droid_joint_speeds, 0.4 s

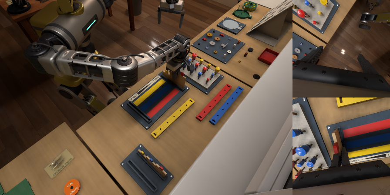R joints 89 -2 -99 63 92 -82 91, 488 58 870, 2 -1 -100, -43 -90 0, 5. L joints 109 73 -99 114 99 -96 -51, 379 330 982, 0 0 -100, -100 3 0, 110. Torso joints 373. Base. Camera 543 -525 1527, -20 52 -83, 95 32 -2

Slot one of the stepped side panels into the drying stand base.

[-0.03, 0.00, 0.00, -0.04, 0.00, 0.02, -0.04, 1.00, 0.00, 0.00, 0.00, 0.00, 0.00, 0.00, 0.00, 0.00, 0.000, 0.000, 0.000, 0.000]
